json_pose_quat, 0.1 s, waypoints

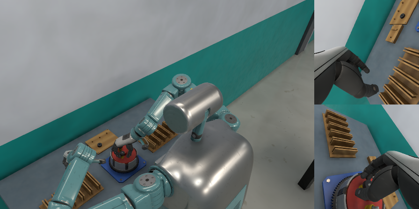R 402 65 124, 0 0 -100, 76 65 0, 27, tips 15 24 125, 22 63 124, 6 70 125. L 429 333 203, 7 26 -96, -97 25 0, 21, tips 15 -22 125, 15 -72 126, 6 -43 74. Base. Camera -261 653 1142, 50 -61 -62, -72 -69 9
{"right": {"position": [0.402, 0.065, 0.124], "rotation": [0.001, -0.420, -0.907, 0.000], "gripper": 0.027, "thumb": [0.015, 0.024, 0.125], "index": [0.022, 0.063, 0.124], "middle": [0.006, 0.070, 0.125]}, "left": {"position": [0.429, 0.333, 0.203], "rotation": [0.107, -0.606, 0.784, 0.080], "gripper": 0.021, "thumb": [0.015, -0.022, 0.125], "index": [0.015, -0.072, 0.126], "middle": [0.006, -0.043, 0.074]}, "base": [0.000, 0.000, 0.000]}

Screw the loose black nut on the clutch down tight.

{"right": {"position": [0.395, 0.047, 0.124], "rotation": [0.001, -0.423, -0.906, 0.001], "gripper": 0.029, "thumb": [0.015, 0.023, 0.125], "index": [0.023, 0.069, 0.125], "middle": [0.006, 0.069, 0.125]}, "left": {"gripper": 0.020, "middle": [0.006, -0.044, 0.074]}, "base": [0.000, 0.000, -0.001]}
